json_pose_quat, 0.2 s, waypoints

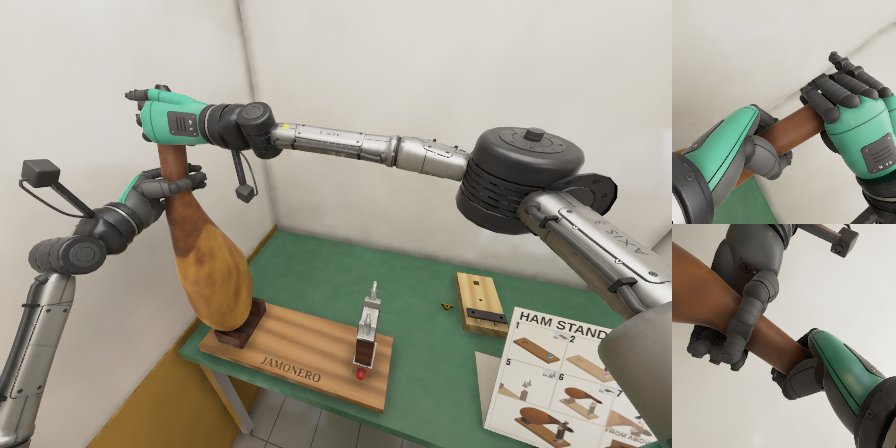R 621 184 614, 90 42 -12, -39 90 21, 0, tips 26 41 118, 20 49 122, 5 44 120, -11 45 119, -27 88 109. L 580 143 536, 46 -89 4, -89 -46 2, 0, tips 13 -34 120, 21 -51 122, 4 -41 122, -12 -49 119, -27 -88 110. Base. Head -12 36. Camera 86 -18 743, 79 -17 -59, -21 -98 0
{"right": {"position": [0.621, 0.184, 0.614], "rotation": [0.631, -0.081, 0.742, 0.211], "gripper": 0.000, "thumb": [0.026, 0.041, 0.118], "index": [0.020, 0.049, 0.122], "middle": [0.005, 0.044, 0.120], "ring": [-0.011, 0.045, 0.119], "little": [-0.027, 0.088, 0.109]}, "left": {"position": [0.580, 0.143, 0.536], "rotation": [0.381, 0.596, -0.352, 0.613], "gripper": 0.000, "thumb": [0.013, -0.034, 0.120], "index": [0.021, -0.051, 0.122], "middle": [0.004, -0.041, 0.122], "ring": [-0.012, -0.049, 0.119], "little": [-0.027, -0.088, 0.110]}, "base": [0.000, 0.000, 0.000], "head": [-0.211, 0.626]}

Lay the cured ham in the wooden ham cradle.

{"right": {"position": [0.615, 0.185, 0.611], "rotation": [0.625, -0.094, 0.746, 0.207], "thumb": [0.020, 0.061, 0.109], "index": [0.020, 0.036, 0.116], "ring": [-0.012, 0.045, 0.120], "little": [-0.027, 0.088, 0.110]}, "left": {"position": [0.583, 0.147, 0.530], "rotation": [0.386, 0.598, -0.348, 0.610], "thumb": [0.018, -0.060, 0.110], "index": [0.020, -0.039, 0.117], "middle": [0.006, -0.037, 0.119], "little": [-0.027, -0.089, 0.109]}, "head": [-0.208, 0.624]}
